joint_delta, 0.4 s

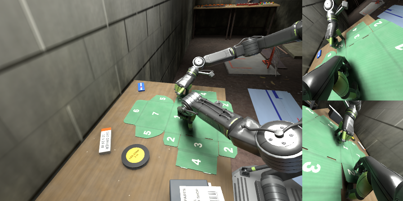R joints 50 37 -63 64 112 -41 -73, 581 -161 806, 20 23 -95, 38 88 29, 26, tips 16 19 107, 16 75 108, 6 44 74, -10 40 66, -21 39 60. L joints 58 25 -76 74 83 -51 -37, 515 36 798, 0 2 -100, -26 97 2, 26, tips 17 -19 107, 16 -76 106, 6 -44 74, -10 -40 66, -21 -39 60. Torso joints 442. Base. Camera 472 654 1356, 28 -78 -56, -95 -30 -6

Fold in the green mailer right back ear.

R551508435548454525606500t501500499i500500500m500500499r500500500l500500500 L495493491486492502501481t500494499i501506500m500500495r500500495l501499495 B500500500
